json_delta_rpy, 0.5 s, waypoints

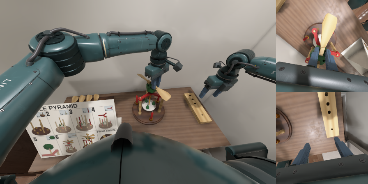R 381 -429 223, 0 -1 -100, -2 -100 1, 70. L 438 -142 274, -6 -4 -100, -53 85 0, 20. Base. Head -7 48. Camera 108 -10 605, 66 -8 -74, -12 -99 0

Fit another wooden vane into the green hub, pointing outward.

{"right": {"position": {"x": 0.1, "y": 0.7, "z": 0.0}}, "left": {"position": {"x": 0.0, "y": 0.0, "z": 16.0}, "grip": 0.14}, "base": {"forward": -0.3, "left": 0.3, "turn_left": 0.0}, "head": {"pan": -0.4, "tilt": -0.2}}
